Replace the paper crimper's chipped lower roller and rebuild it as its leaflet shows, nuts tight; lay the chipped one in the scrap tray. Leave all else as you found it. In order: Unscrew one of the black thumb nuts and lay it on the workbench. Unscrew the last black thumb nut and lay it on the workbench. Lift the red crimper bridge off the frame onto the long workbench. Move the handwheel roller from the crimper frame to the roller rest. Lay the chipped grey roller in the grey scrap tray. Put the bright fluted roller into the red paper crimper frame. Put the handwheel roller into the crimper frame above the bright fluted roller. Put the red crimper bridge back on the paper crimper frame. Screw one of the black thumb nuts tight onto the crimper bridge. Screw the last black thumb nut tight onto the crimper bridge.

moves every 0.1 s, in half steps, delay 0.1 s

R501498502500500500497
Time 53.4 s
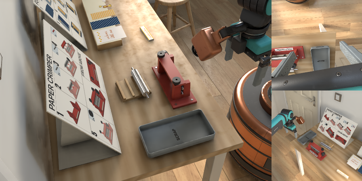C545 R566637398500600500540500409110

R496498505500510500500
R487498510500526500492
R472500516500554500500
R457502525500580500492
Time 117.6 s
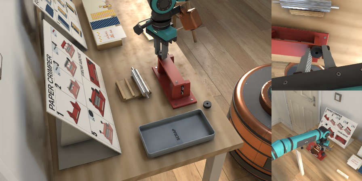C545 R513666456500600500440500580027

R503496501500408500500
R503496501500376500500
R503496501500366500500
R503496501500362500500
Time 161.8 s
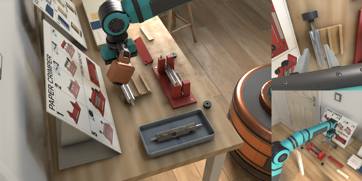C545 R477670438500600500594500533036

R503518494
R506538487500502500500
R507550484
R505550488
R504542495
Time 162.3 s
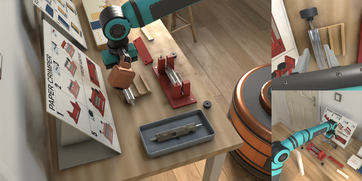C545 R477676436500600500594500533036

R503538498
R503524501
hold
hold
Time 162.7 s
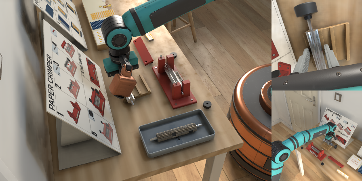C545 R478683436500600500595500533036

R502496499
R502496499500500500478
hold
hold
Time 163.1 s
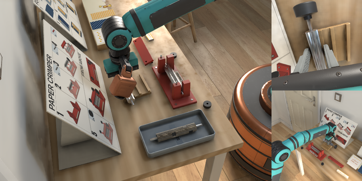C545 R478683436500600500595500533026

hold
R502488499
R502472499
R502458499
R503452501
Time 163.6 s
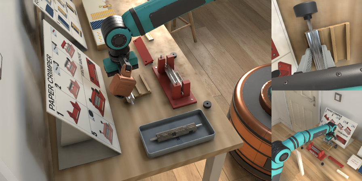C545 R477681435500600500595500533025

R503462501
hold
R502488499
hold
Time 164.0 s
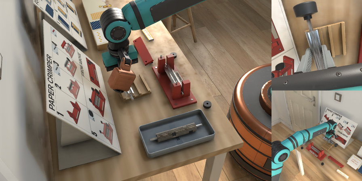C545 R477676436500600500595500533025

hold
R508476502499500503500
R518454503498500508500
R536426507497502511500
R556410509496502516500
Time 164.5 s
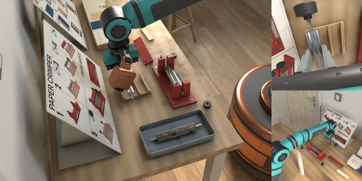C545 R478673436499600500595501533025

R579418512491502528500
R594436514488504542500
R610460517484504551500
R618476519482504552500
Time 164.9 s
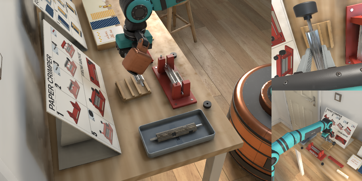C545 R489661437485599495594516531025

R623488520482504552500
R623494520484504551500
R611504519485504546500
R590514515489502537500
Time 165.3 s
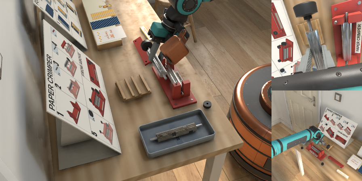C545 R509658441456589487585546525025

R559528510493502523500
R533536504
R514532504
R505518501
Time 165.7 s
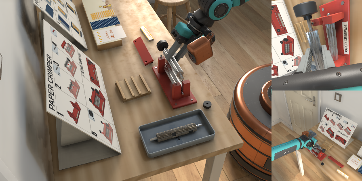C545 R521662442441579483576561521025

hold
hold
R503502501
R502510503
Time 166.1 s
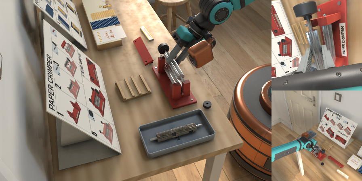C545 R521665442441579483576561521025

R502520503
R502524503
R503526501
R503526501
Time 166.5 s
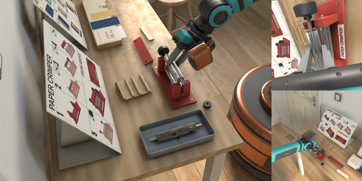C545 R521668443441579483576561521025

R502524499
R503524501498500501500
R503516501
hold
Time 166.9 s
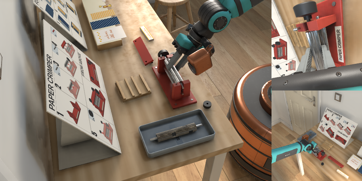C545 R521673443441579483576562521025

hold
hold
R503498501500500500514
R503498501500500500511
hold
